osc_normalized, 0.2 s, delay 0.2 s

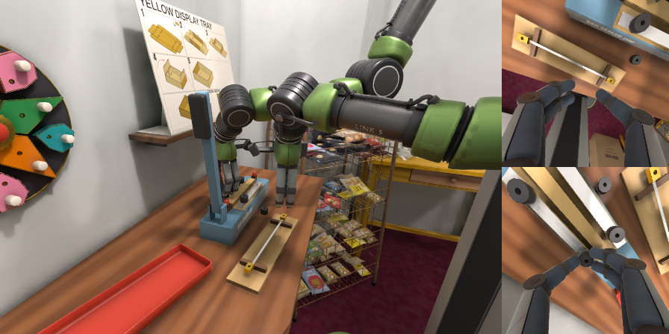R 543 15 87, -5 3 -100, -82 58 6, 14, tips 0 -16 145, 12 14 146, -12 15 146. L 371 58 118, 0 0 -100, 26 -97 0, 30, tips 0 24 145, 12 -23 146, -12 -23 146. Base. Camera 272 569 382, 31 -88 -35, -94 -34 2

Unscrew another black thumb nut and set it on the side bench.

[0.001, 0.002, 0.016, -0.003, -0.002, 0.169, 0.99, 0.000, 0.000, 0.000, 0.000, 0.000, 0.000, 0.000, 0.000, 0.000, 0.000, 0.000, 0.000, 0.000, 0.000, 0.000, 0.53, 0.000, 0.000, 0.000, 0.000, 0.000, 0.000, 0.000, 0.000, 0.000, 0.000, 0.000, 0.000]
